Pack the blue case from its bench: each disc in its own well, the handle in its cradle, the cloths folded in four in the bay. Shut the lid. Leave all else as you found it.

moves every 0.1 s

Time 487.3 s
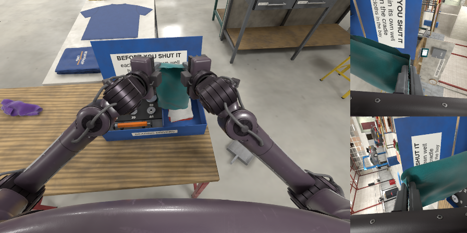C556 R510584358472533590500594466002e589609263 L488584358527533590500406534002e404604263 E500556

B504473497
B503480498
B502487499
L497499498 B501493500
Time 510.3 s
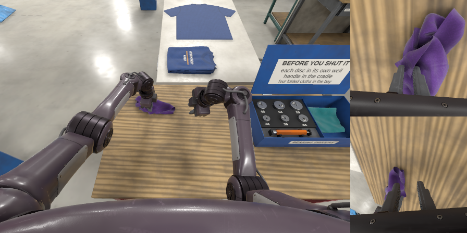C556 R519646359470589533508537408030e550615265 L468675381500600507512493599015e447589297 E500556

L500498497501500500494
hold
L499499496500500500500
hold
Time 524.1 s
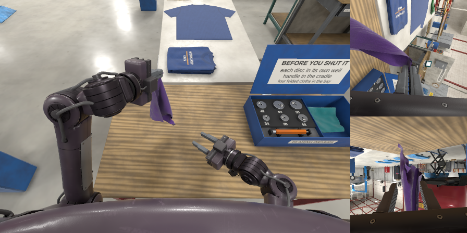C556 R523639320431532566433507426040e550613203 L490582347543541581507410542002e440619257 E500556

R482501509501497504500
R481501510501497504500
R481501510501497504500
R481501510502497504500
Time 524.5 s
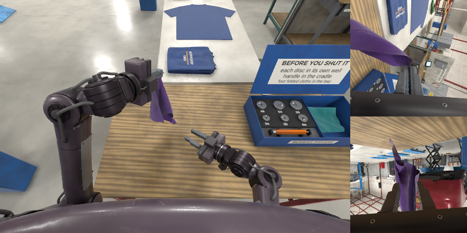C556 R514640325426526563436504423030e549616208 L490582347543541581507410542002e440619256 E500556

R482501510502497504500
R482501509501497504500e494505516
R482501510501497504500
R481500510501497504500
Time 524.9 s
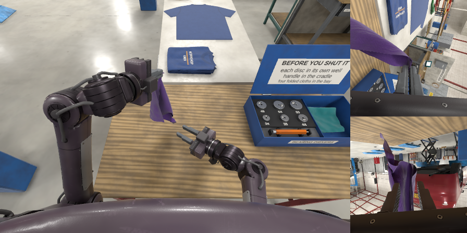C556 R506641330422520559440502420030e547618215 L490581347543541581506410542002e440619256 E500556

R482500509501497504500
R484501508502498504500
R486501507502498503500
R492500504501499502500
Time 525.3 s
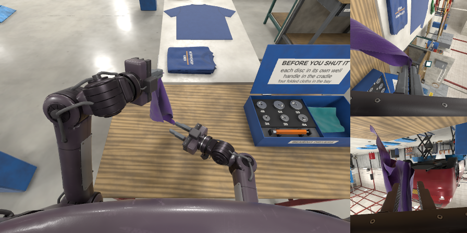C556 R499641333419514557442501418030e547619221 L490581347543541581506410542002e440619256 E500556

hold
hold
hold
hold
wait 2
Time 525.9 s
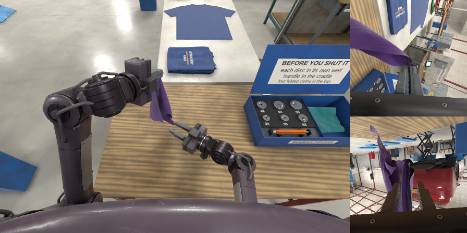C556 R499641334419514557442500418030e546619221 L490581347543541581506410542002e440619256 E500556

R497498501500498500496
R494497503500496501500
R492497505500494501500
R491497506501493501500
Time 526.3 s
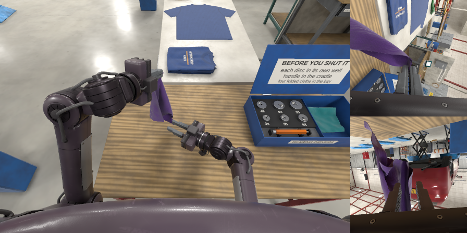C556 R496640336415513552448500415026e548620226 L490581347543541581506410542002e440619256 E500556

R491497506501493501500
R491497506501494501500
R492497505501494501500
R494497503500495501500
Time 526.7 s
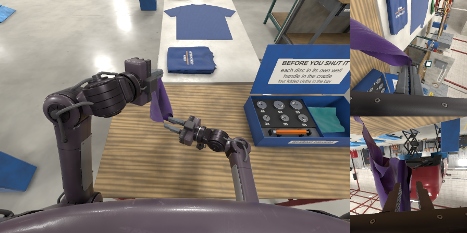C556 R492640339411511544456500410026e551621235 L490581347543541581506410542002e440619256 E500556

R497498501
hold
hold
hold
hold
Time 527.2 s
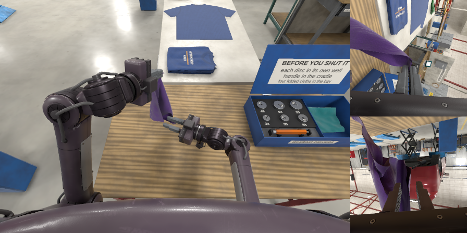C556 R492639339410511542457500410026e551621236 L490581347543541581506410542002e440619256 E500556

hold
hold
hold
R500499499
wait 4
R500499499
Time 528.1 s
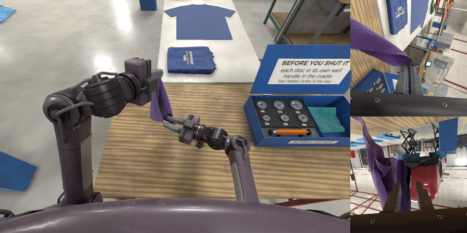C556 R492639339410511542457500410026e551621236 L490581347543541581506410542002e440619256 E500556

R496499500
R492499502
R491499503
R491499502
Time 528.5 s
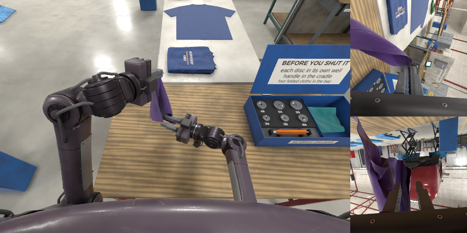C556 R489639340410511542457500410026e550621238 L490581347543541581506410542002e440619256 E500556

R490499502
R490499503
R491499503
R492500502e494498506
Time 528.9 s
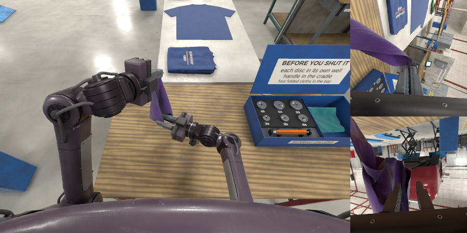C556 R484639342410511542457500410026e549621239 L490581347543541581506410542002e440619256 E500556

Re495499504
R499499499
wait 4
R501499499
hold
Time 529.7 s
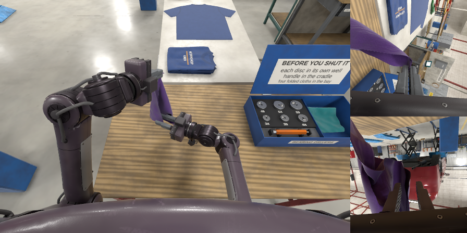C556 R484639342410511542457500410026e547621239 L490581347543541581506410542002e440619256 E500556

hold
R501499499
hold
hold
R500499499500500500474
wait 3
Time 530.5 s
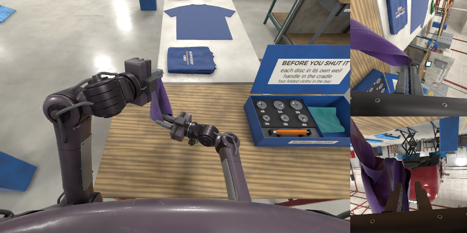C556 R484639342410511542457500410015e547621239 L490581347543541581506410542002e440619256 E500556

hold
hold
hold
hold
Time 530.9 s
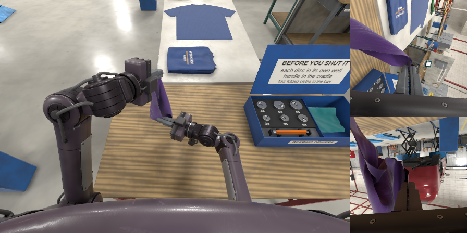C556 R484639342410511542457500410002e547621239 L490581347543541581506410542002e440619256 E500556

hold
hold
hold
hold
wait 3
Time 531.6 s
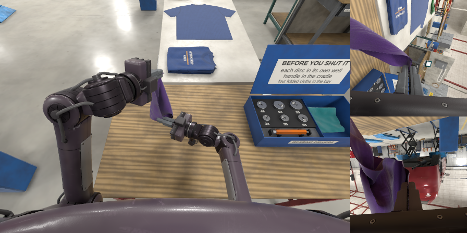C556 R484639342410511542457500410002e547621239 L490581347543541581506410542002e440619256 E500556

hold
hold
hold
B495501500
B482504500
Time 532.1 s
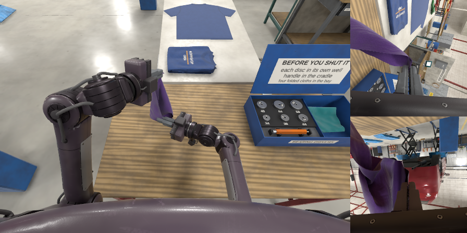C556 R484639341410511542457499410002e547621239 L490582347543541580507410543002e440619255 E500556

B467507499
B456509499
B452509500
B456509500
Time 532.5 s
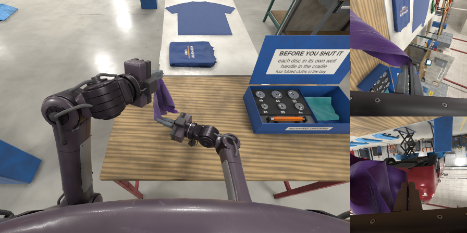C556 R484639341410511542457500410002e548621242 L490581346543540581506409542002e441619259 E500556

R501501503500500500500 B467507499
B484503499
hold
hold
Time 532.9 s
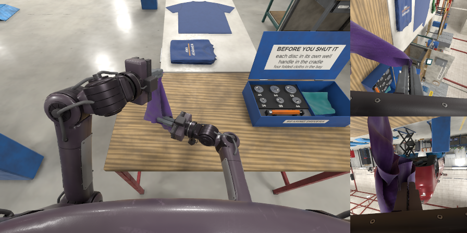C556 R484639343410511542457500410002e548621241 L490582348543541581506410542002e440619257 E500556

hold
hold
hold
hold
